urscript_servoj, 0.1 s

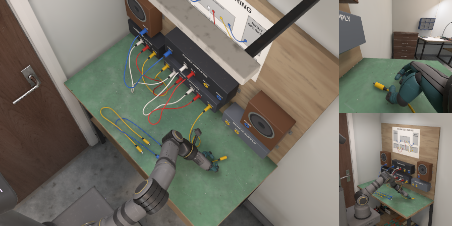R joints 16 53 37 92 85 -76 8, 592 -51 30, 65 -21 -73, -31 -95 0, 9, tips 14 24 90, 14 55 92, 5 37 62. Torso joints 538. Base. Camera 158 -264 1593, 26 29 -92, 74 -67 0
servoj([0.2841, 0.9271, 0.6494, 1.6109, 1.4879, -1.3212, 0.1382])
rq_move(226)
set_thumb([0.014, 0.024, 0.090])
set_index([0.014, 0.055, 0.092])
set_middle([0.005, 0.037, 0.062])
set_torso([0.538])
set_base([0.000, 0.000, 0.0000])

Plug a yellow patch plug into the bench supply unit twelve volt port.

servoj([0.2761, 0.9506, 0.6383, 1.5926, 1.4758, -1.3144, 0.1420])
set_thumb([0.015, 0.024, 0.090])
